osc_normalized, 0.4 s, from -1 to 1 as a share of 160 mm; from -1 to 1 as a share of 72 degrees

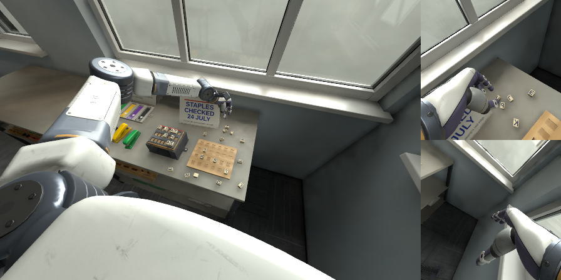R 346 -472 304, 0 0 -100, 100 0 0, 96, tips 15 -12 123, 21 106 124, 4 106 125, -13 107 122, -28 104 102. L 681 158 148, -7 -27 -96, -96 27 -1, 12, tips 15 -28 125, 15 -66 126, 7 -43 74, -10 -40 66, -21 -39 59. Base. Head 22 53. Camera 118 27 676, 56 23 -80, 38 -93 0

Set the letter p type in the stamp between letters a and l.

[0.000, 0.000, 0.000, 0.000, 0.000, 0.000, -1.00, 0.000, 0.000, 0.000, 0.000, 0.000, 0.000, 0.000, 0.000, 0.000, 0.000, 0.000, 0.000, 0.000, 0.000, 0.000, -0.001, -0.003, -0.444, 0.163, -0.092, -0.349, 0.75, 0.000, 0.000, 0.000, 0.000, 0.000, 0.000, 0.000, 0.000, 0.000, 0.000, 0.000, 0.000, 0.000, 0.000, 0.000, 0.000, 0.000, 0.000, 0.000, 0.000]
